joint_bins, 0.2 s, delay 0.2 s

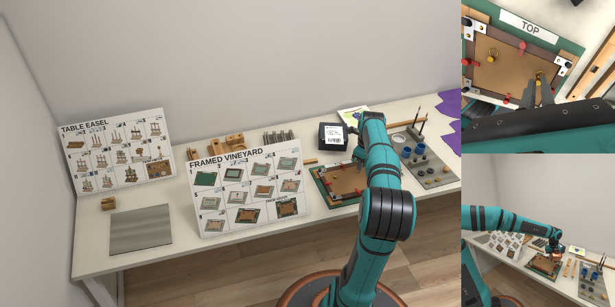R joints 25 -10 122 0 68 118, 484 -198 847, 0 0 -100, 60 -80 0, 12. Base. Camera -475 451 2008, 70 -10 -70, -20 -98 -6

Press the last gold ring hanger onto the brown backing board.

128 129 131 128 124 130 0 128 128 128
